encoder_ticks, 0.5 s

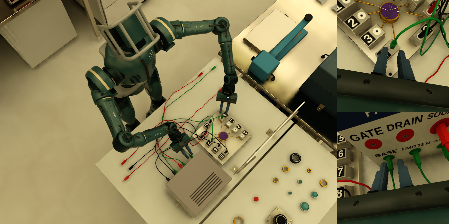R joints 87 21 -123 98 25 -62 -68, 563 -85 76, 75 -1 -66, -2 -100 -1, 20. L joints 77 62 -103 94 106 -31 -37, 523 244 85, 38 -52 -77, -82 -57 -1, 20. Torso joints 491. Base. Camera 786 -447 1783, -27 25 -93, 69 72 -1
3040,2293,650,3164,2333,1341,1271,20,2928,2752,879,3123,3251,1698,1626,20,491,0,0,2048

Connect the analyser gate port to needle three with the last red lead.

3068,2390,663,3334,2438,1045,1465,20,3105,2739,791,3223,3006,1363,1774,20,495,0,0,2048
